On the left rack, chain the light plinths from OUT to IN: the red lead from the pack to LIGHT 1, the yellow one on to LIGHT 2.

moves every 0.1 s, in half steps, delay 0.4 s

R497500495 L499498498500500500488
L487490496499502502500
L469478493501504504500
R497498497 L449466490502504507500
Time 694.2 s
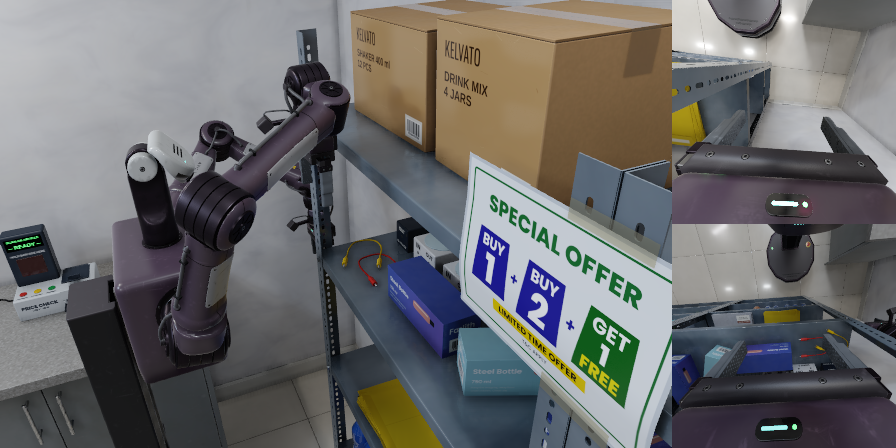C528 R484613488500600500463500593110e451585417 L477724599500600500463500593110e409622601

L432458489502506509500
L422452488500504508500
L418450487500502506500e438478497
L416450488501500504500e434464485
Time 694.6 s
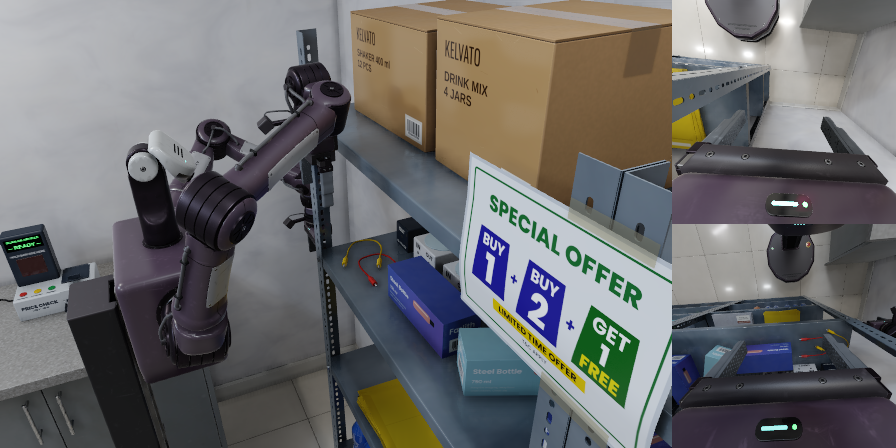C528 R485613488500600500463500593110e451585416 L471720598497600501465499594103e404619601

L414450488501496502500e427456473
L414452488502492501500e416458466
L413452490501490498500e406472465
L415454490499490496500e401480459
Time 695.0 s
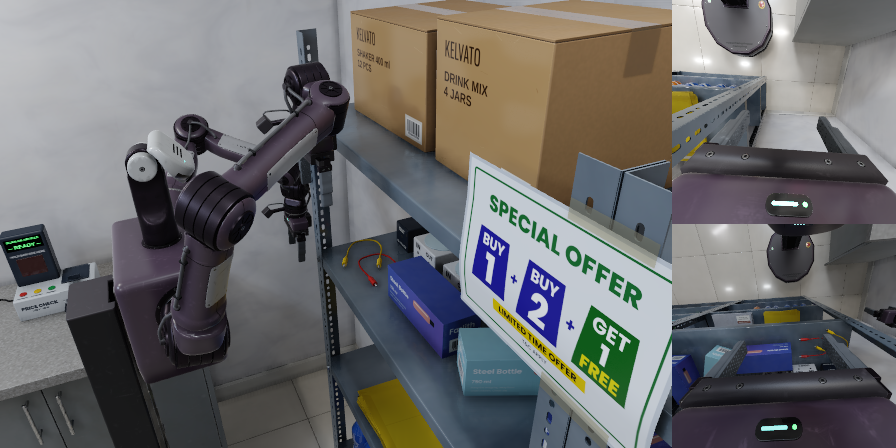C528 R484613488500600500463500593110e451585416 L456711596493600501468497595098e393616601

L420460490500490494500e403480447
L432466491500490494500e416484445
L445472490500490494500e430496453
L464482494e458504473
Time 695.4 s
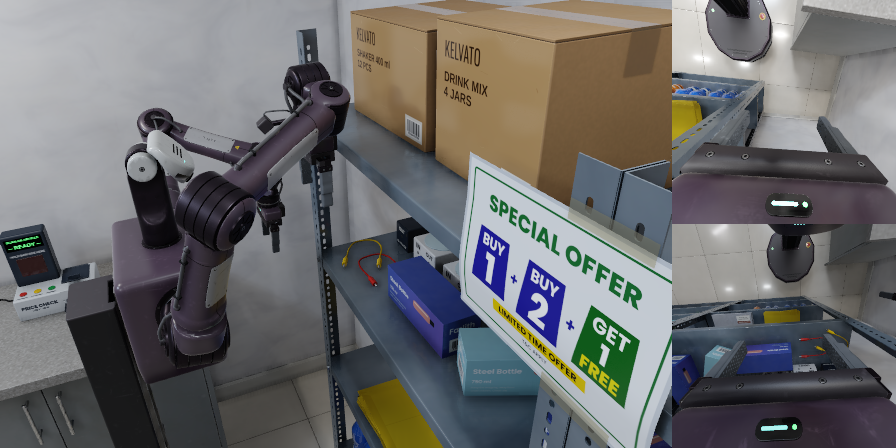C528 R484613488500600500463500593110e451585417 L438701594495600501462497593098e372609595

L487492496500498500500e487502494
hold
hold
hold
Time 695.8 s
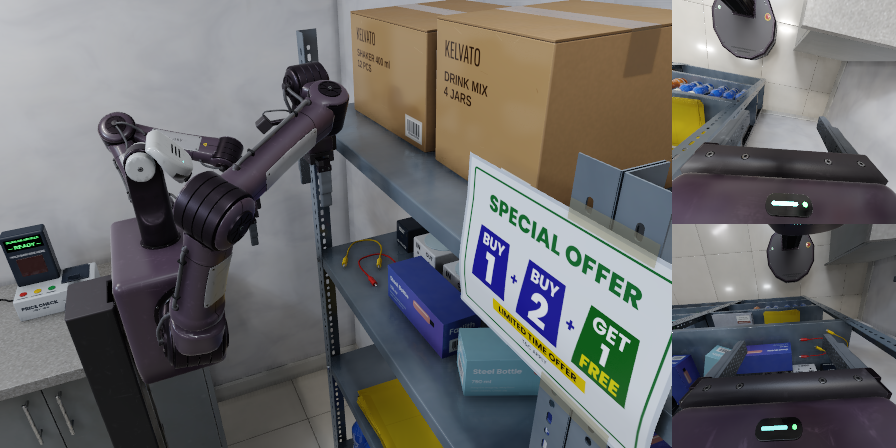C528 R484613488500600500463500593110e452585417 L424694592500600500456500590098e352607584

hold
hold
L493496494
L496496493
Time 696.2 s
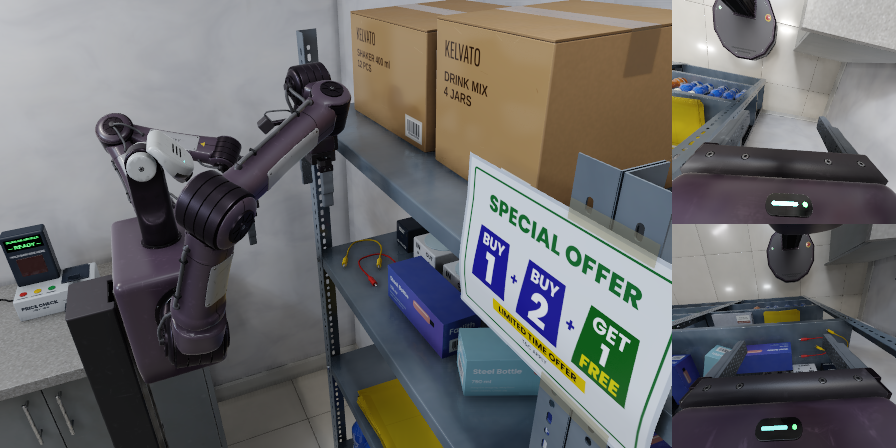C528 R485614488500600500463500593110e452585417 L424694592500600500456500590098e350608583

hold
hold
L499498498
hold
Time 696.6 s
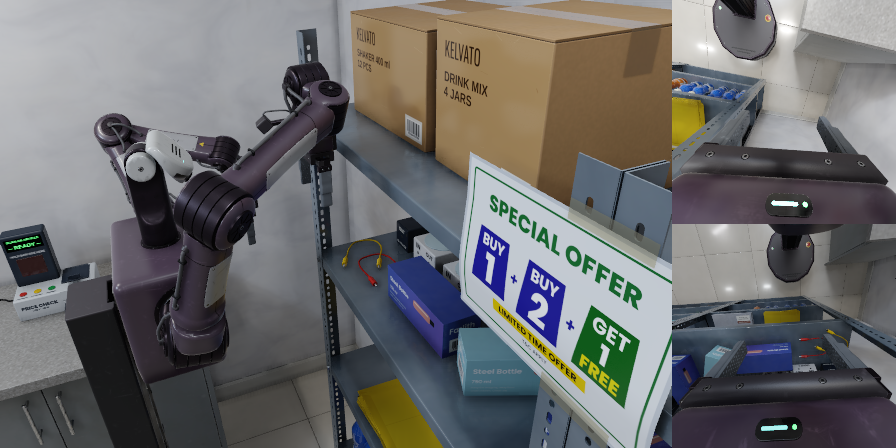C528 R484613488500600500463500593110e452585417 L423693592500600500456500590098e349608582

B500498498
B499492492
B498482483
B496471474
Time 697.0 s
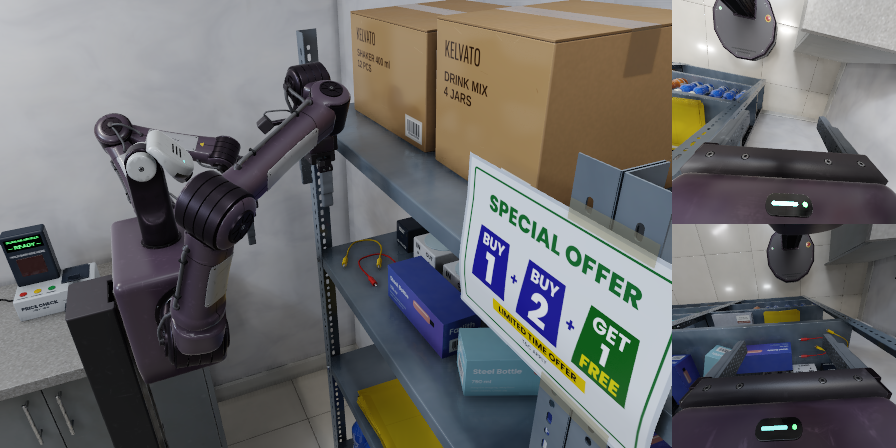C528 R485613488500600500463500593110e452585417 L423694592500600500456500590098e349608583

B495462466
B494454459
B493448453
B492444449
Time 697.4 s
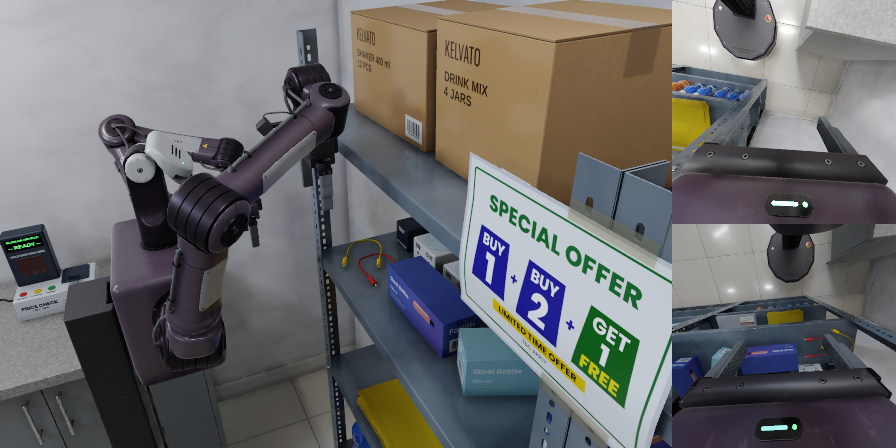C528 R485613481500600499467501594110e451585411 L428694587500600500459500591098e353608580

R494498503 B491442446
B490440444
B490440445
B491443447
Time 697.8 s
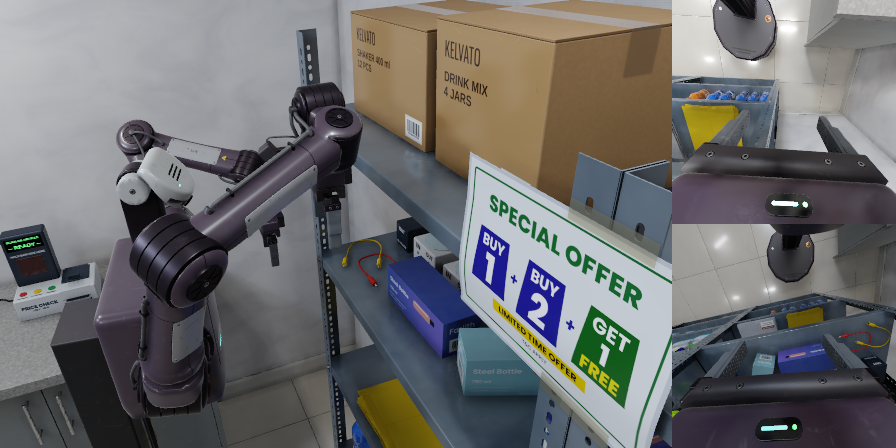C528 R491614445500600500480500598110e446585384 L447693557500600500471500596098e370607564

B492446450
B493451455
B494458462
B496467469
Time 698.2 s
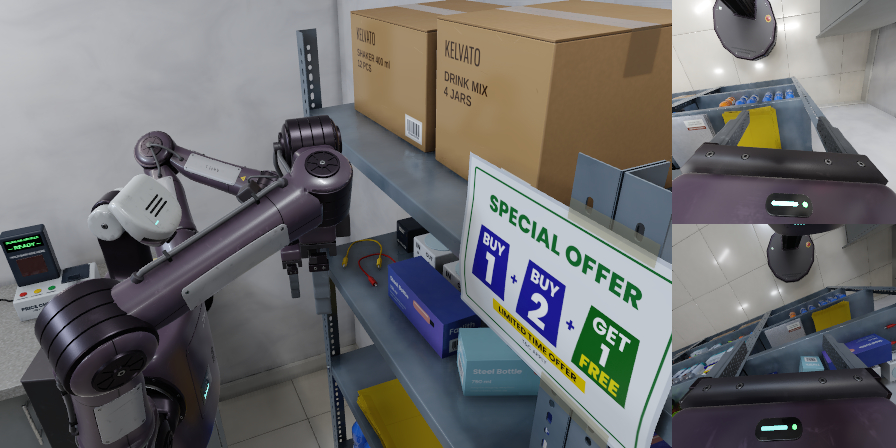C528 R488613402500600500497500600110e435585350 L465693521500600500488500599098e390608540

B497476477
B498485486
hold
hold
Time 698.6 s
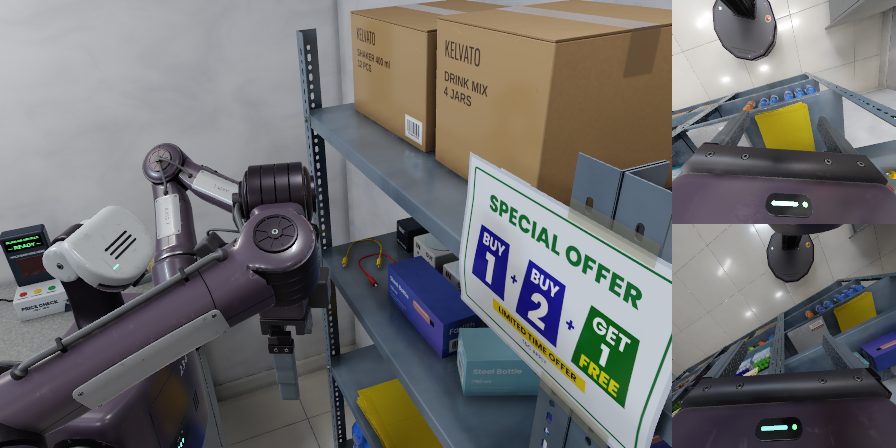C528 R481614368500600501510499599110e421585324 L474693489500600501501499600098e403608518

hold
hold
hold
hold
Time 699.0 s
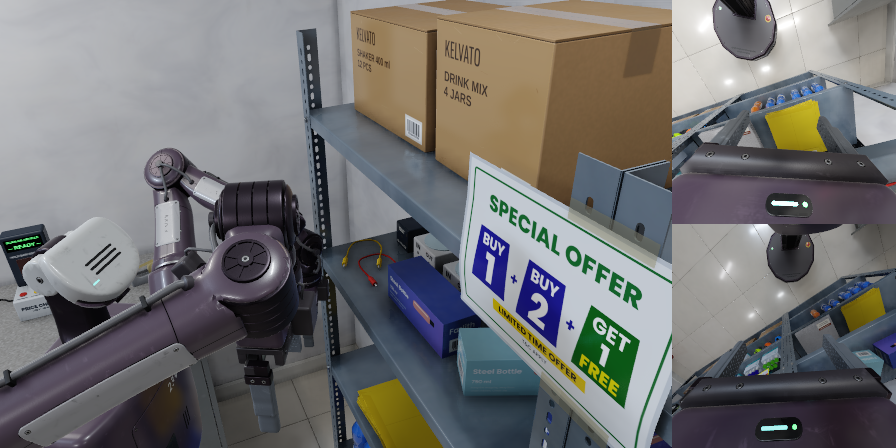C528 R478613360500600500514500599110e415585315 L475693481500600501505499600098e407608510

L513482503497512495500
L534468521491526488500
L550460536486536483500
L564456544483546479500
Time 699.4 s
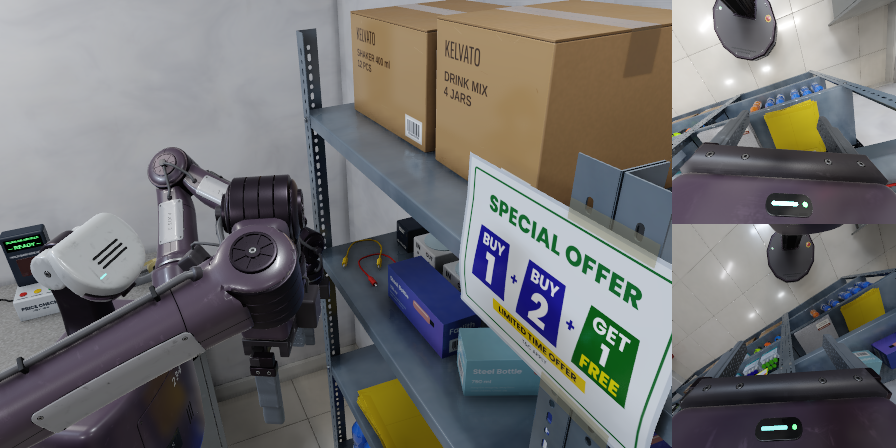C528 R479613362500600500513500599110e416585316 L476694483500600500505500600098e407608510

L576464550482552476500
L582476552481554474500
L584488552479554472500e542508513
L582496552479552472500
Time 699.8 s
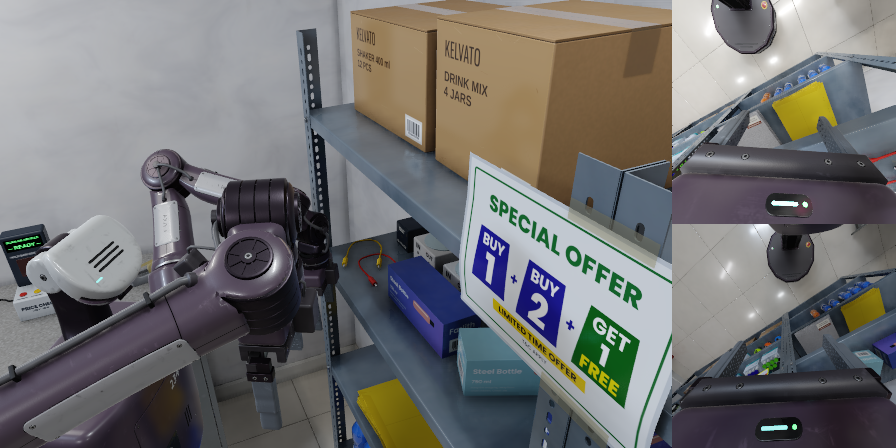C528 R479613361500600500513500599110e415585315 L485686487509599491527506596098e404608510

L581496555483550473500
L578492553484548475500
L571486549484542477500
L564484544487536478500
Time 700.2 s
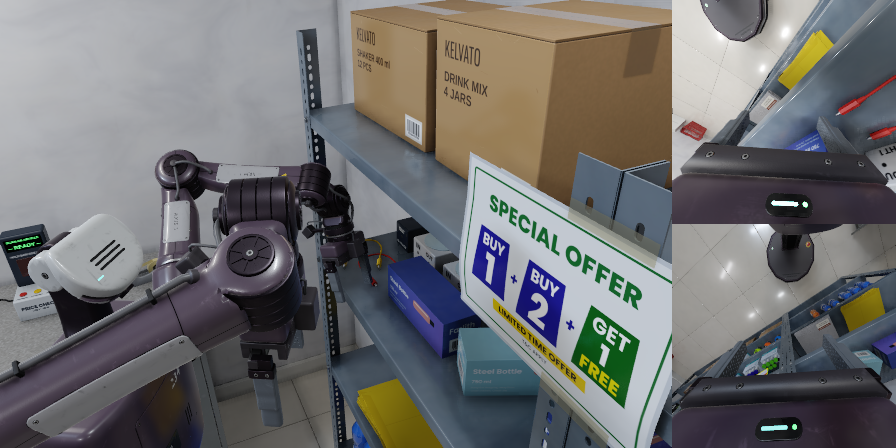C528 R479613362500600500513500599110e415585315 L506682501521592466569511572098e413610513

L547486534490528482500
L530488522493520487500
L513492511
L501494504500502498500
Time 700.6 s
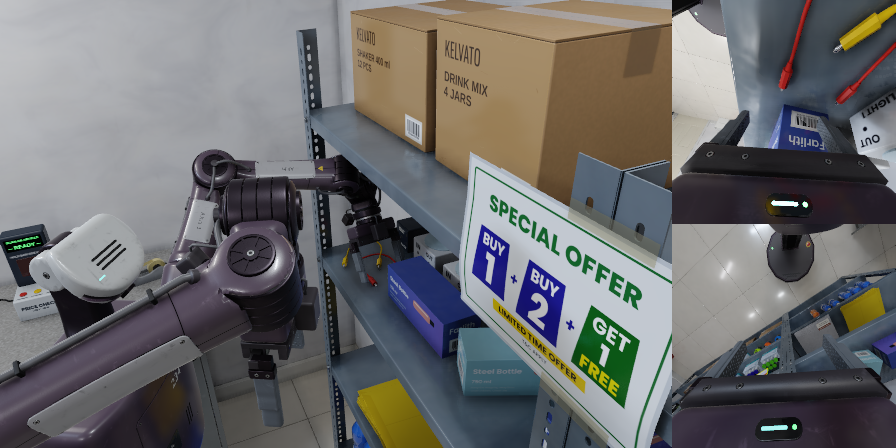C528 R479613362500600500513500599110e415585315 L521680512522584450588505547098e427611513

L498496499500500498500
hold
hold
L497498497
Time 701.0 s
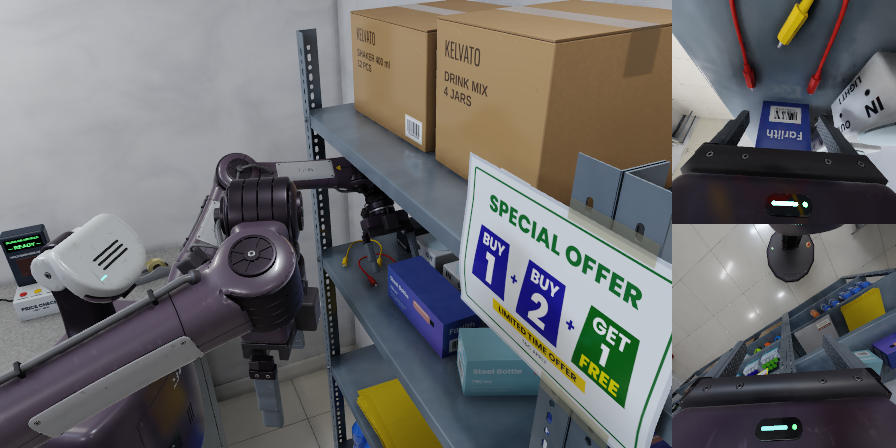C528 R479613361500600500513500599110e415585315 L527679517521580443594501535098e439613511

L499498494
L503500485
L508504473
L512506462
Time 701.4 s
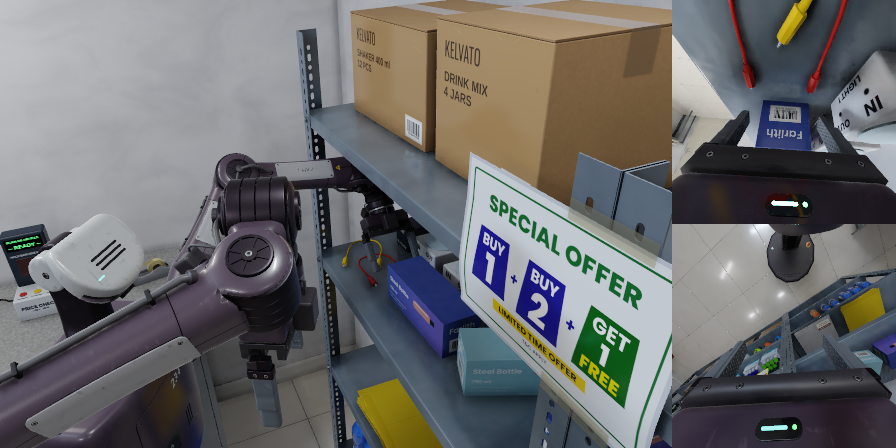C528 R479613361500600500513500599110e415585315 L527679517521580443593500535098e439613511

L516504455
L516504453
L514502456
L510500463
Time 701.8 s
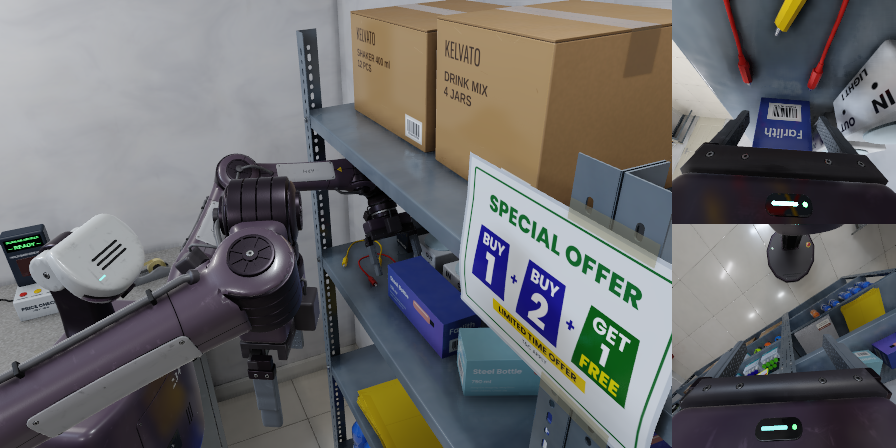C528 R479613361500600500513500599110e415585315 L530680512521580443593500536098e439614512

L505500470
L495500479500498500500
L485498487502496500500
L477496491500492498500
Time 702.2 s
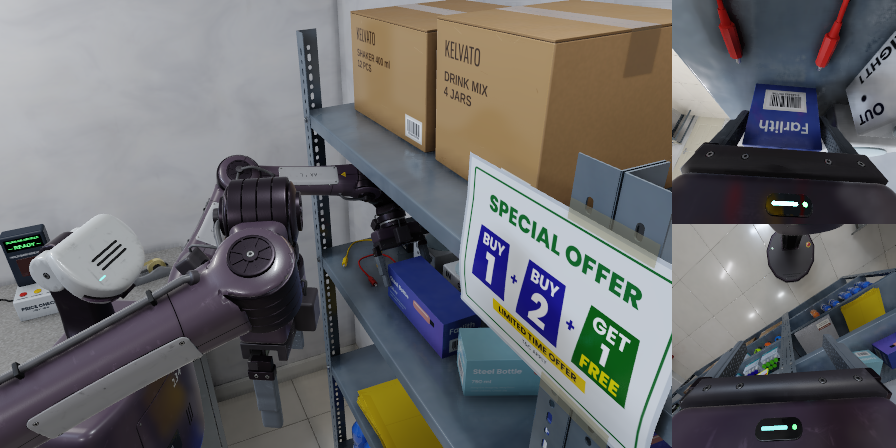C528 R479613361500600500513500599110e415585315 L534681504521580443593500536098e440614512

L477496491500490498500
L477498491500490500500
L477498489500490500500
L476498487500488500500
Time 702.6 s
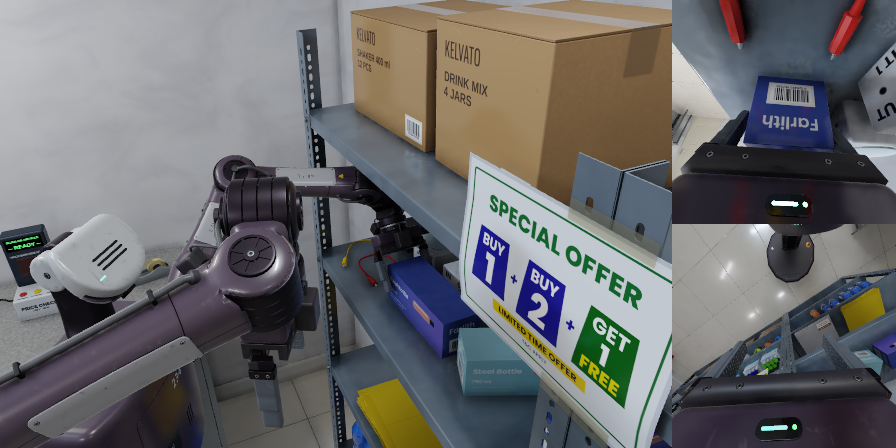C528 R479613361500600500513500599110e415585315 L532681500524580444592500539098e436616514

L478498485500488500500
L478498485500490500500
L476498487500490502500
L478498487500488502500
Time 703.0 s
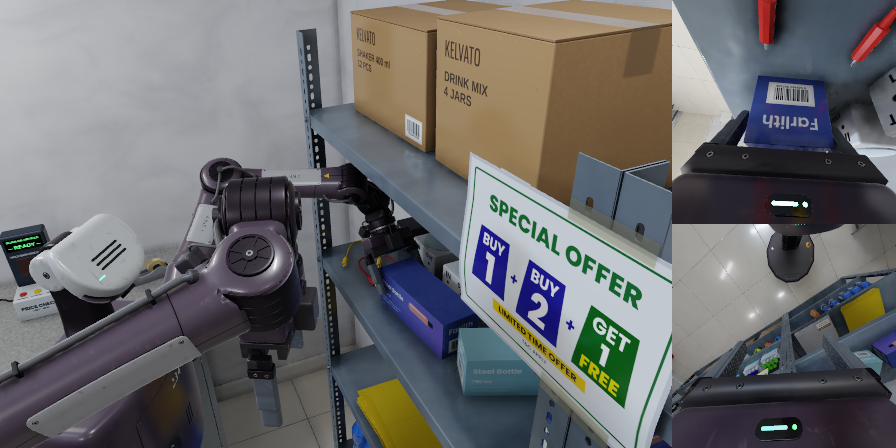C528 R479613362500600500513500599110e415585315 L528681498529580447588500547098e428618517

L478500485500488500500
L478498485500490500500
L478498487500490500500
L482498486500492500500
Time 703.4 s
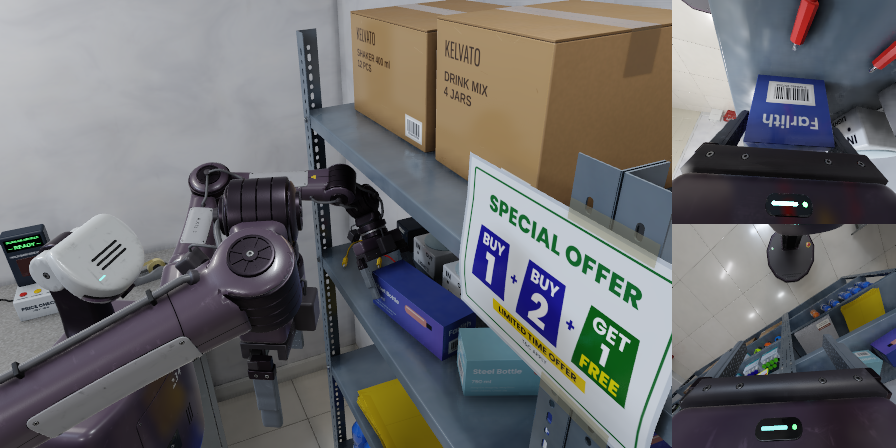C528 R479613361500600500513500599110e415585315 L524681496533580450584500554098e422622520

L485498489500494500500
L486498503
L487496515
L483492525
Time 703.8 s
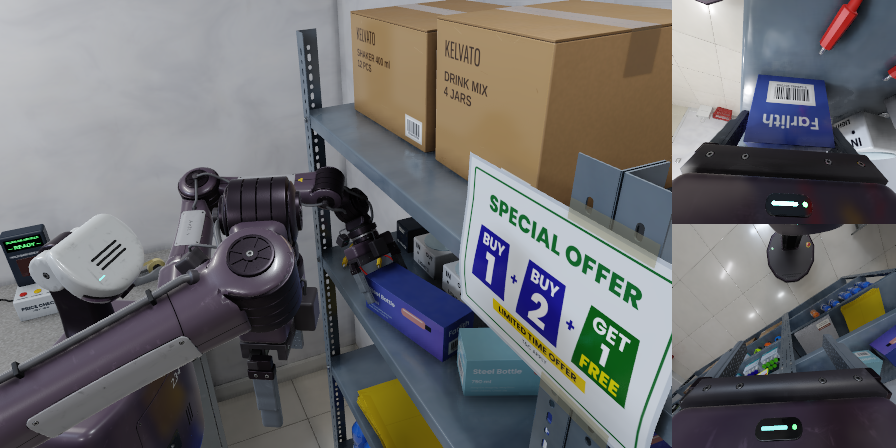C528 R479613362500600500513500599110e415585315 L520681493537580452580500561098e416624521

L479490532
L473488535
L469488536
L469488534
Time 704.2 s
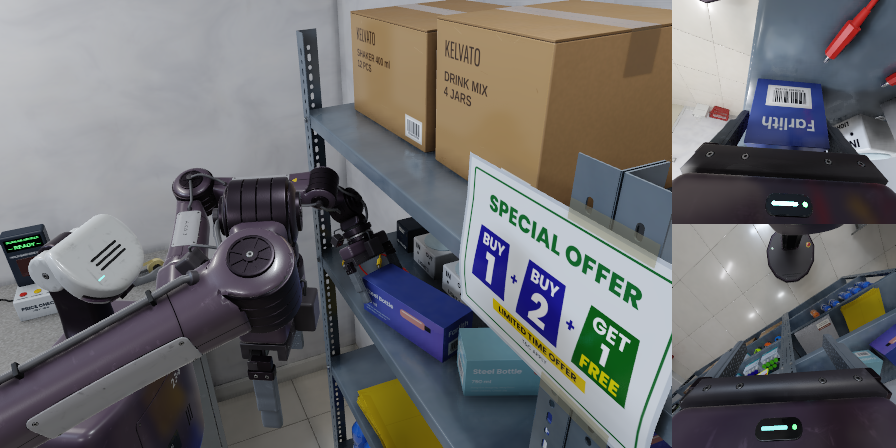C528 R479613361500600500513500599110e415585315 L518681495537580453579500562098e414624521

L474488529
L483492514
hold
hold
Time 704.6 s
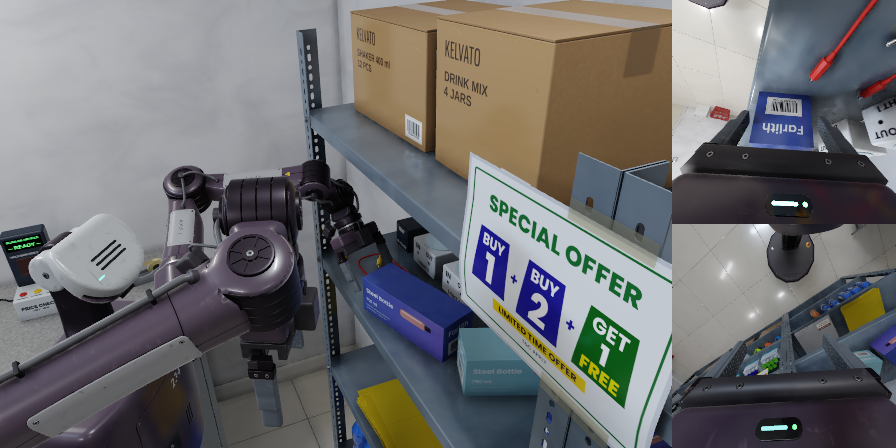C528 R479613362500600500513500599110e415585315 L512678504537580452579500562098e408621519

hold
L498498499
hold
L507500504504502499460
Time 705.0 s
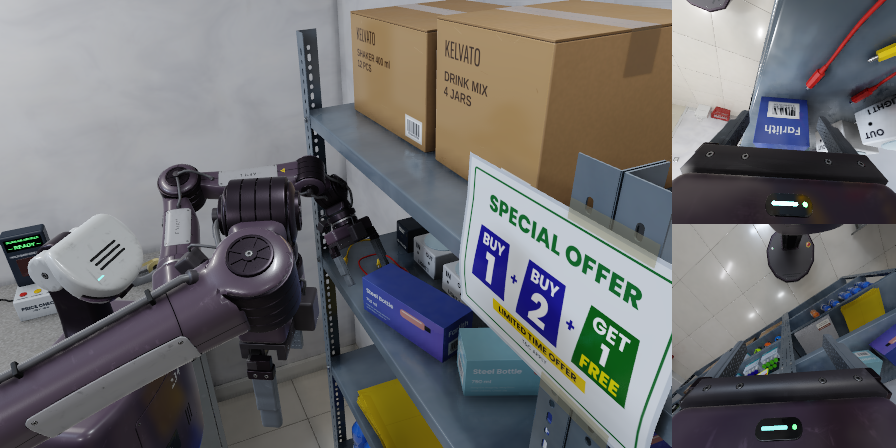C528 R479613361500600500513500599110e415585315 L510677507537580452579500562098e407620518

L526504516510510498460
L546510530516518498460
L557512540518520500500
L561512547518520500460
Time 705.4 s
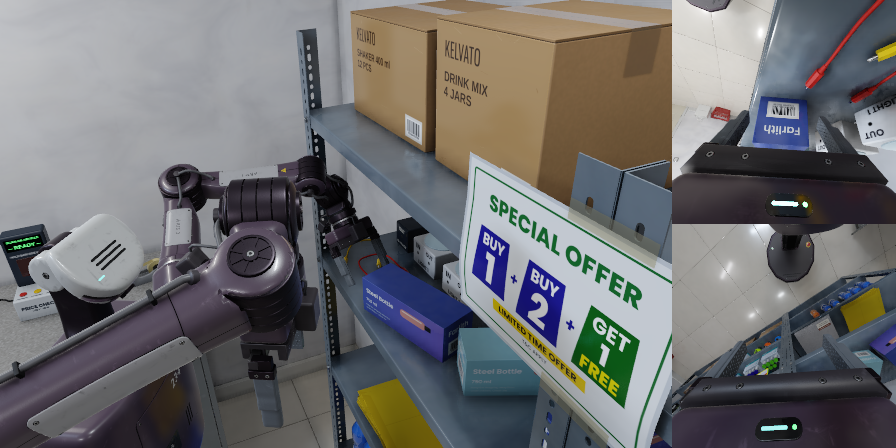C528 R479613361500600500513500599110e415585315 L511678507537580453579499561098e408620518

L556512555516522498460
L550512556516522498466
L537510545512516499500
L523506527508510500500
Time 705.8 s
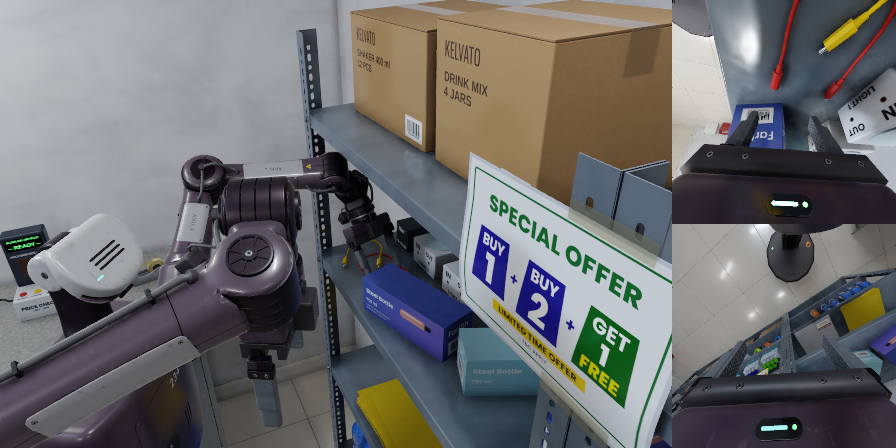C528 R479613361500600500513500599110e415585315 L523680516531586459587492548058e426613514

L510500514
L501498504502500500500
L496498501502500500500
hold
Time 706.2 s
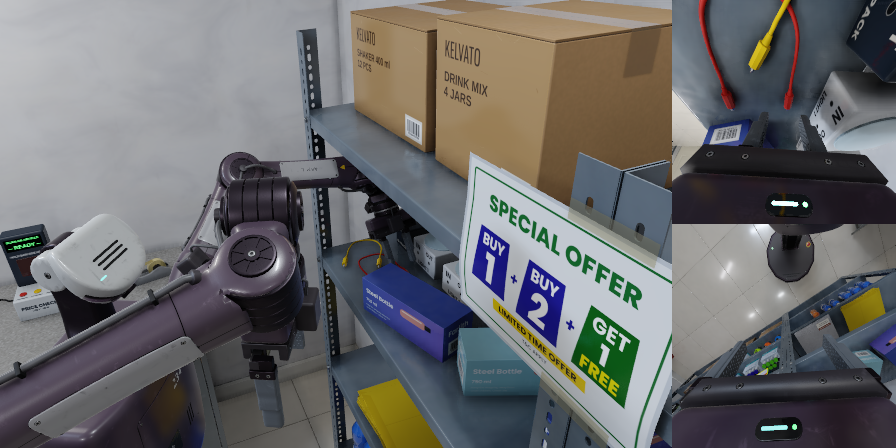C528 R479613361500600500513500599110e415585315 L533683526526589462593489536037e441612509

hold
hold
hold
hold
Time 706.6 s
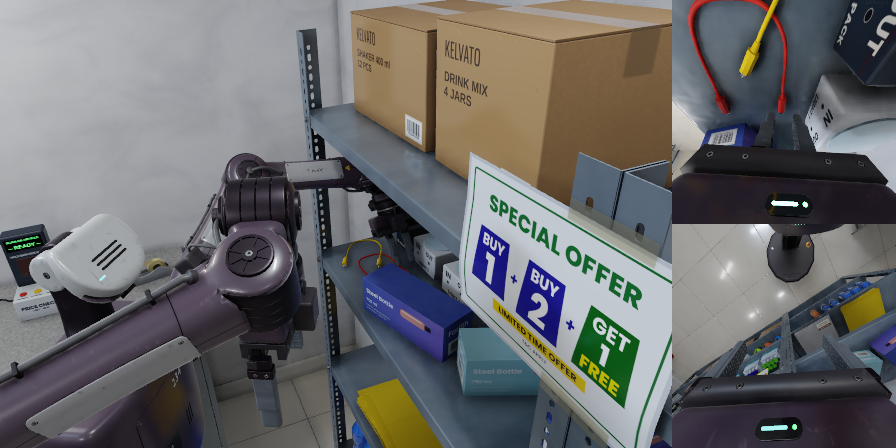C528 R479613361500600500513500599110e415585315 L534683527525590463593488534024e444612508

L498498499
hold
hold
L495498497
L495504497499498502500
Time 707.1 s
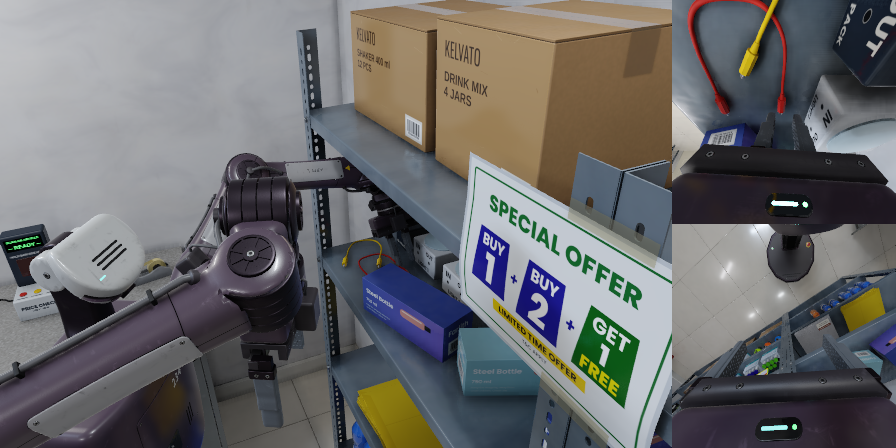C528 R479613361500600500513500599110e415585315 L534683528525590463593488534024e444612508

L493512497497496507500
L495522497497498505500
L495526495499500502500
L495522497
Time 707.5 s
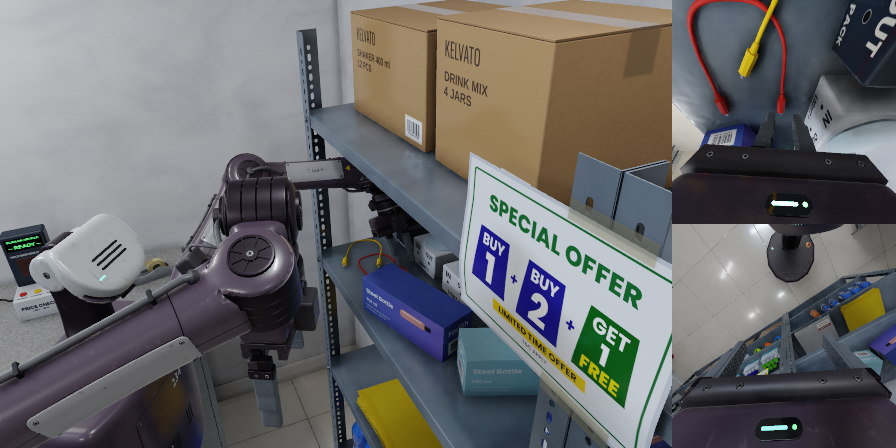C528 R479613361500600500513500599110e415585315 L534683528525590463593489535024e445612508

L495516497
hold
L497498497
hold
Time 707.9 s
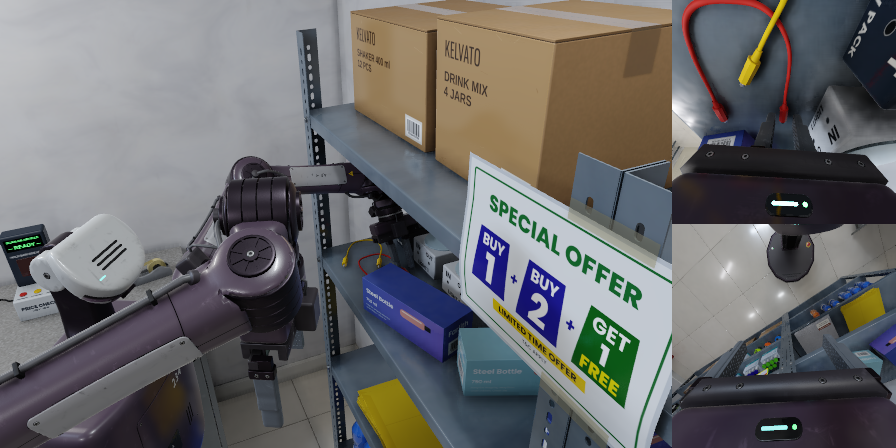C528 R479613361500600500513500599110e415585315 L533688527522590462593492536024e446614509

hold
L497498497500500500476
hold
hold
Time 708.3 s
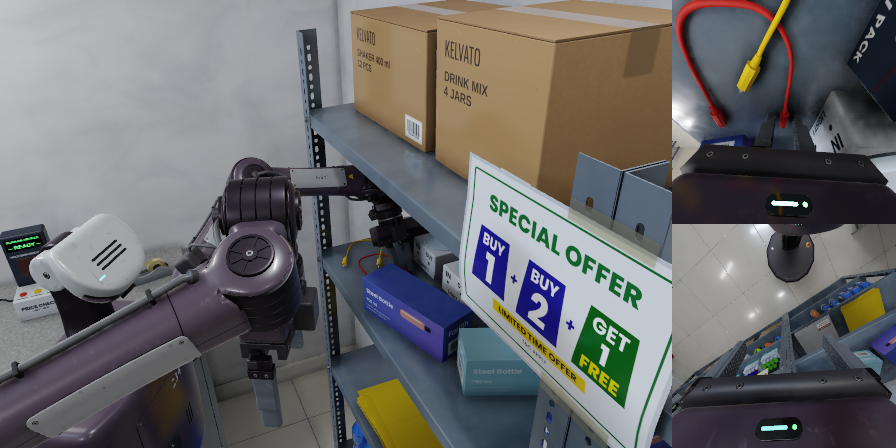C528 R479613361500600500513500599110e415585315 L533690527523590462593492536024e446615509

hold
hold
hold
L496492499
L496474499500498500500
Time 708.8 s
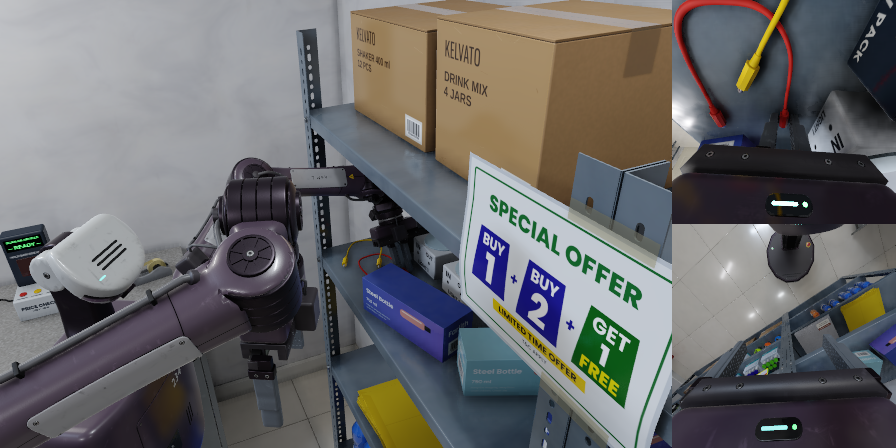C528 R479613362500600500513500599110e415585315 L534690527522590462593492536012e446615509

L496456501502490501500
L496460511507472504500
L497474521512452505500
L496488528514442507500
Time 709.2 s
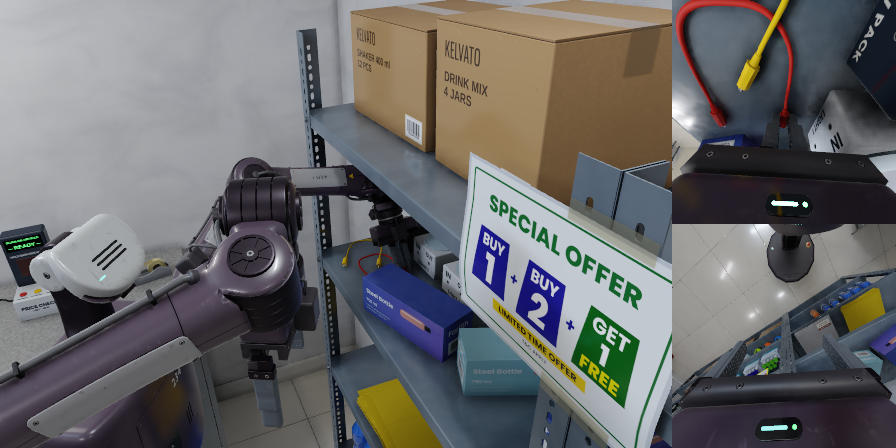C528 R479613362500600500513500599110e415585315 L533688528523590462593492537012e446614509

L495496532514438505500
L494502536513436503500
L490504537515436501500
L486502538516436498500
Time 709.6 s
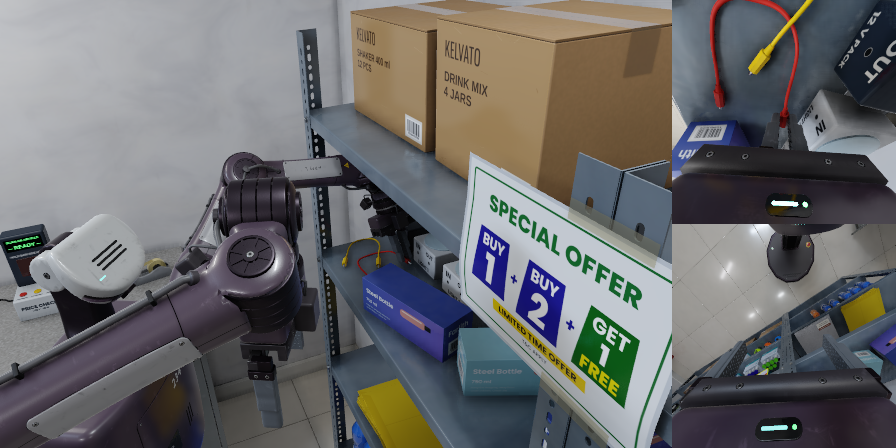C528 R479613361500600500513500599110e415585315 L534682531528593475580492559012e443611508

L483500539515436494500
L479498542512436491500
L478496544514438489500e487504505
L477496542513444487500e490500502
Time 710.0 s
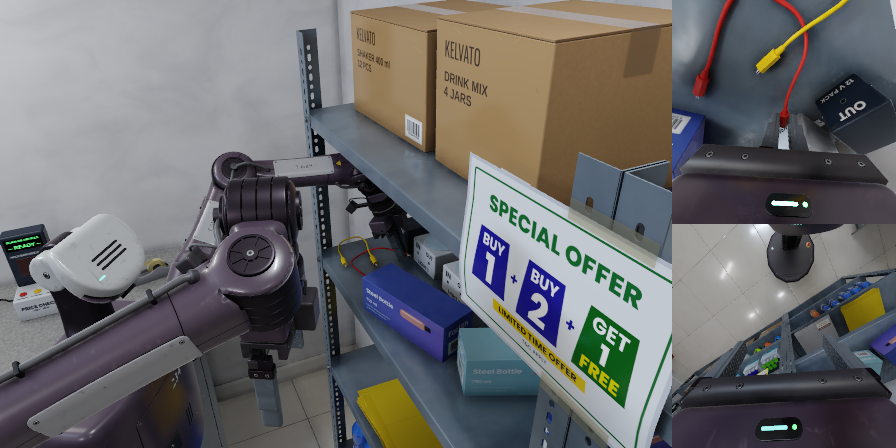C528 R479613362500600500513500599110e415585315 L533683540533594500543485589012e438612511

L480496538511450487500
L482496529508462490500
L486496518506474492500
L492498508503484495500
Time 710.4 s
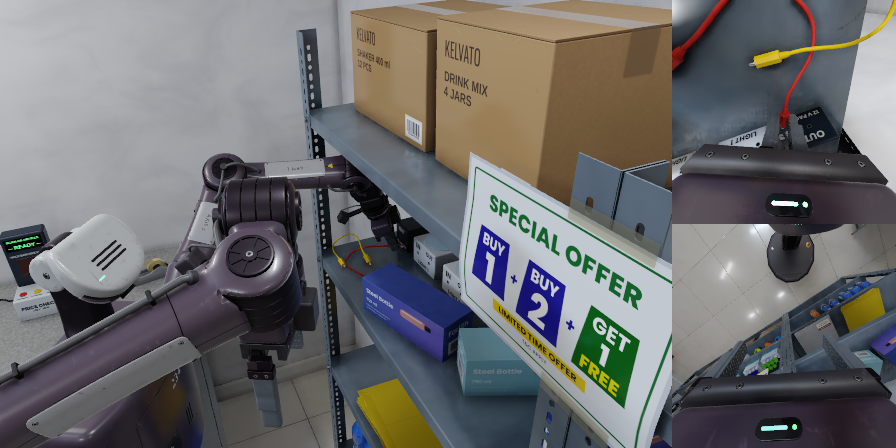C528 R479613361500600500513500599110e415585315 L529683550534591526495474597012e433614513

L494498501501494498500
hold
hold
hold
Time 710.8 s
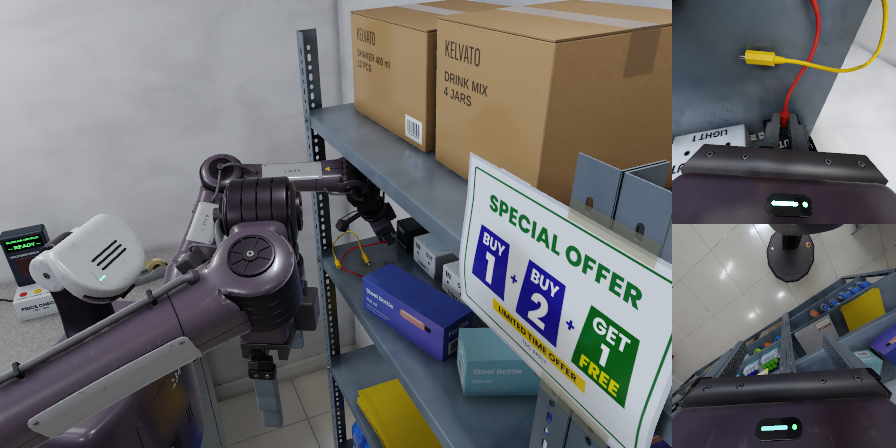C528 R479613362500600500513500599110e415585315 L526683556531586540467470590012e431615514

L502498501
L509496504
L512496505
L513498503
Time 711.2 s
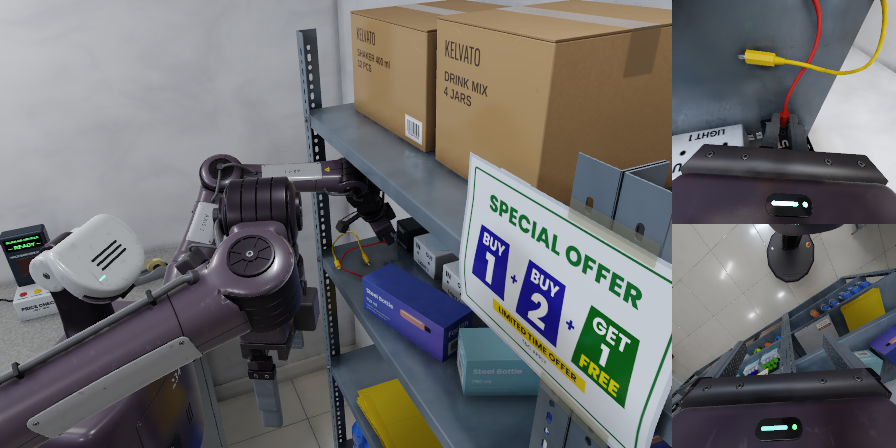C528 R479613361500600500513500599110e415585315 L526683556531586540467470590012e431615514

L511498502
L509496502
L509496504500500498500
L514496505
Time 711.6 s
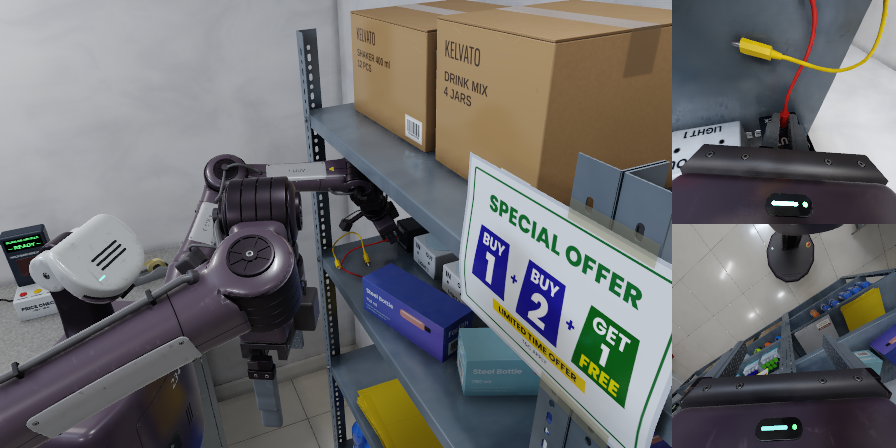C528 R479613361500600500513500599110e415585315 L528683558531586540467470590012e433615514

L513496503
L514496505
hold
hold
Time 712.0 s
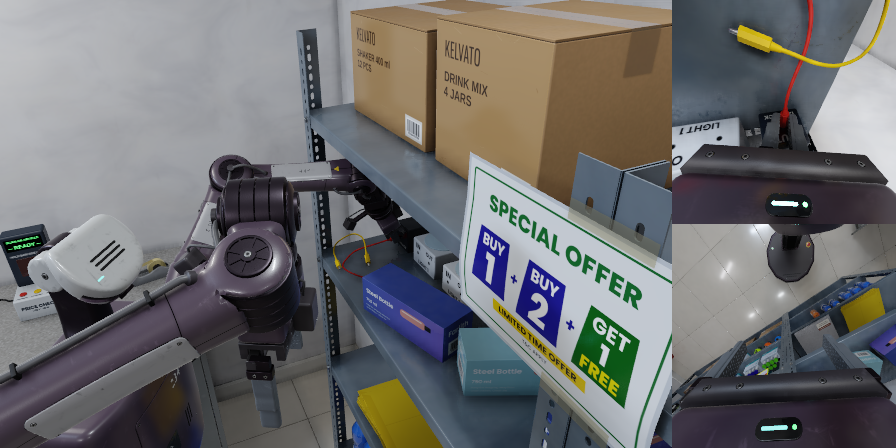C528 R478613361500600500513500599110e415585315 L530683558531587539467471590012e436615513

hold
R500500500
L511498504
L515498505
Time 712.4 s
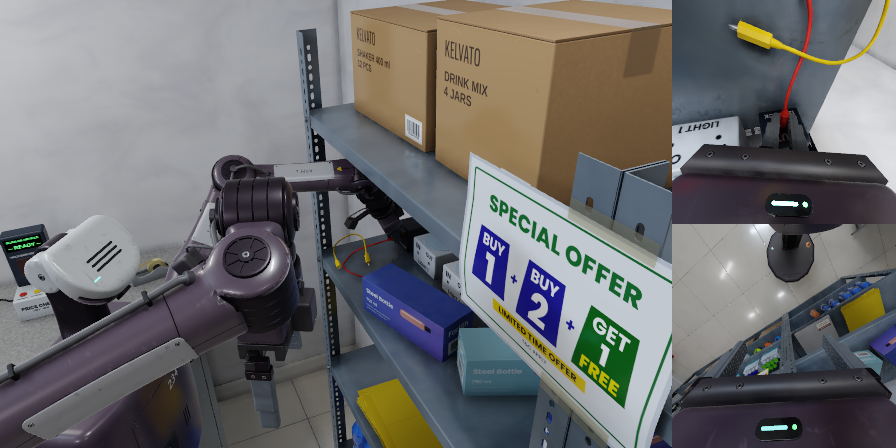C528 R478613361500600500513500599110e416585316 L531683558530587539467471590012e439615512

L520498506
hold
hold
hold
L509498502
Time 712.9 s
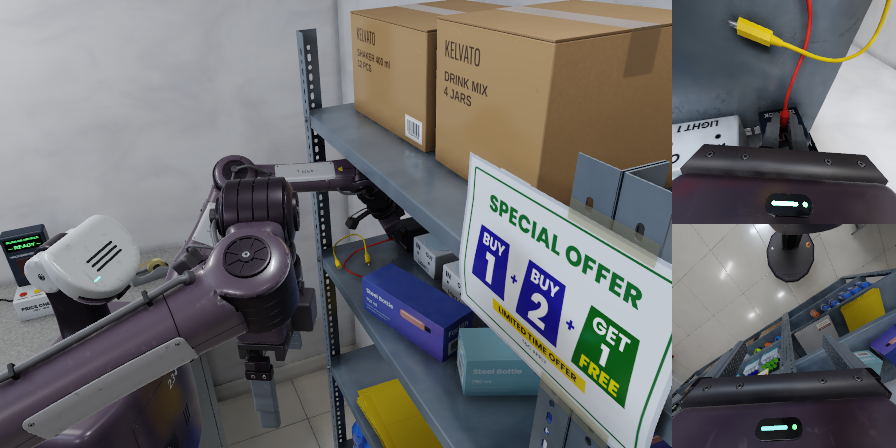C528 R478613361500600500513500599110e416585316 L532683559530587539467471590012e440615512

L502498500
L498496499
L495496497
L495496495
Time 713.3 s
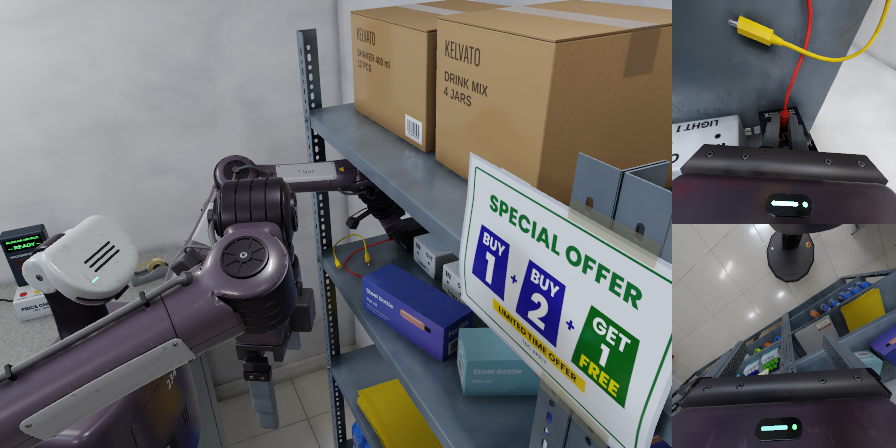C528 R478613361500600500513500599110e416585316 L532683559530587539467471590012e440615512

hold
hold
L495496495500500500512
hold
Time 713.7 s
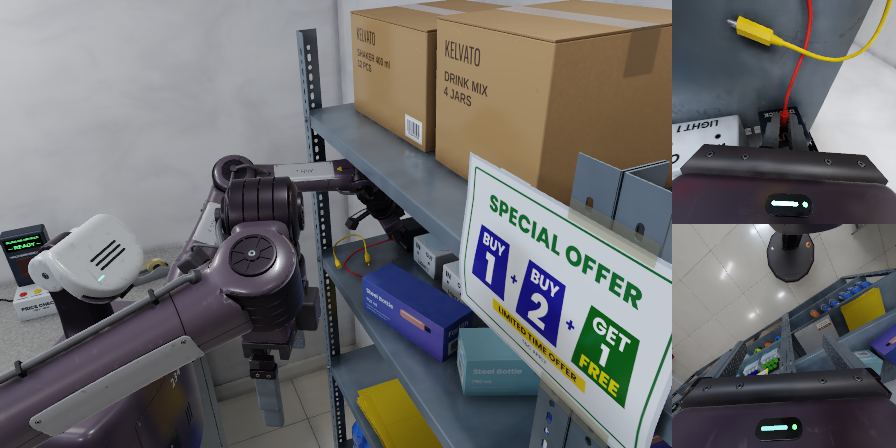C528 R479613362500600500514500599110e416585315 L532683559531586540467471590012e437615513

hold
hold
hold
hold
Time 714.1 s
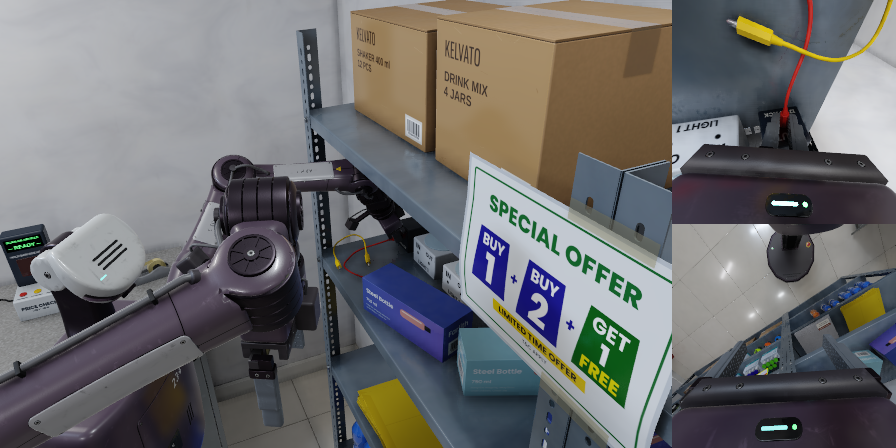C528 R479613362500600500514500599110e415585315 L532683559531586540467470590012e437615513

L493490497503500495500
L486472495505502486500
L476468475503514487500
L467482446499532494500
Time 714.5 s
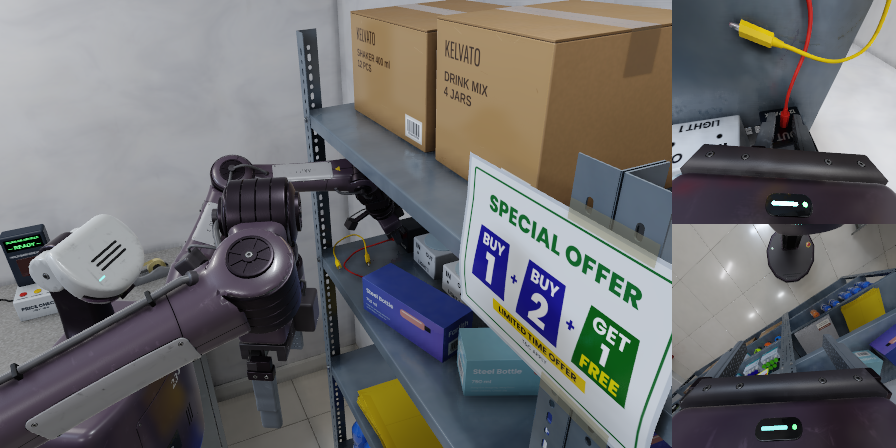C528 R479613361500600500513500599110e415585315 L531682558531586540467471590024e437615513

L465498428495546505500e445504509
L468510423491552514500e465496500
L472518424488554519500
L472520424486556520500
